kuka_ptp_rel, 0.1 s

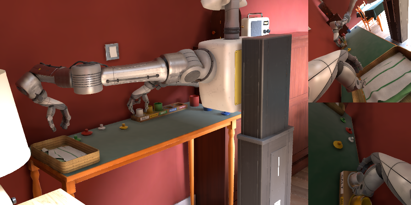R joints 55 29 -59 99 43 -65 16, 677 14 56, 14 -10 -99, 57 82 0, 52, tips 13 17 134, 26 84 136, 6 85 135, -11 45 69. L joints 42 84 -41 75 126 -88 -90, 538 571 127, 0 0 -100, 0 100 0, 31, tips 15 -27 134, 25 -75 135, 6 -75 135, -11 -76 132. Torso joints 691. Base. Camera -878 1259 596, 73 -64 -24, -67 -74 -4

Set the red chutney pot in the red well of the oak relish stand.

L: GRIP(31.6)
